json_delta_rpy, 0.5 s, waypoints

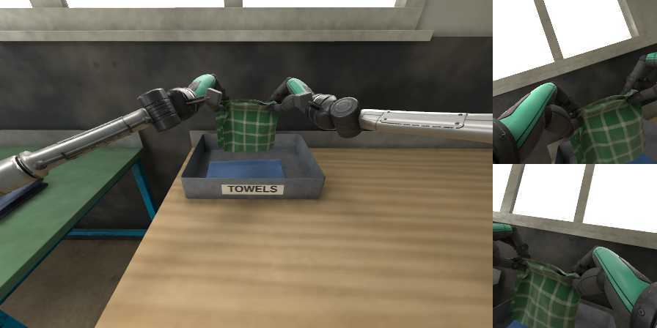R 731 -70 301, 60 59 -53, 67 0 75, 0, tips 15 37 125, 22 51 126, 2 49 127, -13 47 122, -28 49 109. L 734 59 305, 67 -45 -60, -66 1 -75, 0, tips 17 -31 123, 21 -46 124, 4 -45 125, -12 -46 122, -27 -88 110. Base. Head 0 20. Camera 188 0 445, 85 0 -53, 0 -100 0

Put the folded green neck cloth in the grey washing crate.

{"right": {"position": {"x": -0.9, "y": -0.5, "z": 0.2}, "rotation": {"roll": -0.1, "pitch": -0.1, "yaw": 0.0}, "thumb": {"thumb_x": 5.5, "thumb_y": 41.1, "thumb_z": -21.2}, "index": {"index_x": -4.0, "index_y": -23.9, "index_z": -12.0}, "middle": {"middle_x": 4.0, "middle_y": -12.6, "middle_z": -7.0}, "ring": {"ring_x": 0.0, "ring_y": -0.2, "ring_z": -0.1}, "little": {"little_x": 0.1, "little_y": 0.0, "little_z": 0.0}}, "left": {"position": {"x": -0.8, "y": 1.1, "z": -0.1}, "rotation": {"roll": 0.0, "pitch": -0.1, "yaw": 0.0}, "thumb": {"thumb_x": 2.6, "thumb_y": -31.4, "thumb_z": -13.9}, "index": {"index_x": -3.0, "index_y": 18.1, "index_z": -9.5}, "middle": {"middle_x": 0.8, "middle_y": 8.6, "middle_z": -5.2}, "ring": {"ring_x": 0.0, "ring_y": -0.1, "ring_z": 0.1}, "little": {"little_x": 0.2, "little_y": -0.2, "little_z": 0.3}}, "base": {"forward": 16.1, "left": 0.0, "turn_left": -0.1}, "head": {"pan": 0.0, "tilt": 0.1}}
